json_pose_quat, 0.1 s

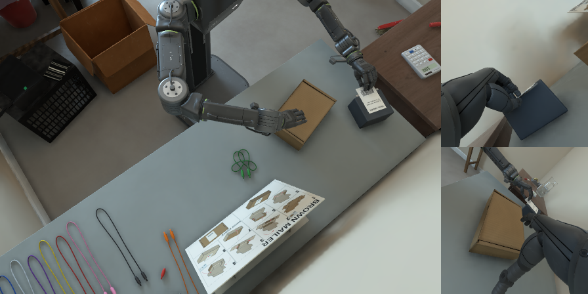R 578 -179 918, 1 5 -100, 29 96 5, 81, tips 12 -31 89, 18 110 90, 3 111 91, -11 111 87, -26 105 70. L 707 200 857, 73 -36 -57, -52 25 -82, 2, tips 13 -34 103, 18 -47 104, 3 -49 105, -11 -46 102, -23 -46 92. Base. Camera 719 -668 1939, -22 25 -94, 72 69 1
{"right": {"position": [0.578, -0.179, 0.918], "rotation": [0.002, 0.147, 0.989, 0.026], "gripper": 0.081, "thumb": [0.012, -0.031, 0.089], "index": [0.018, 0.110, 0.090], "middle": [0.003, 0.111, 0.091], "ring": [-0.011, 0.111, 0.087], "little": [-0.026, 0.105, 0.070]}, "left": {"position": [0.707, 0.200, 0.857], "rotation": [0.244, -0.468, 0.754, -0.391], "gripper": 0.002, "thumb": [0.013, -0.034, 0.103], "index": [0.018, -0.047, 0.104], "middle": [0.003, -0.049, 0.105], "ring": [-0.011, -0.046, 0.102], "little": [-0.023, -0.046, 0.092]}, "base": [0.000, 0.000, 0.000]}

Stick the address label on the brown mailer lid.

{"right": {"rotation": [0.003, 0.147, 0.989, 0.026], "thumb": [0.013, -0.031, 0.090], "little": [-0.026, 0.106, 0.070]}, "left": {"position": [0.707, 0.199, 0.856], "rotation": [0.243, -0.469, 0.754, -0.392], "gripper": 0.000, "thumb": [0.014, -0.047, 0.098], "index": [0.017, -0.042, 0.102], "middle": [0.004, -0.044, 0.103], "ring": [-0.010, -0.043, 0.101]}}
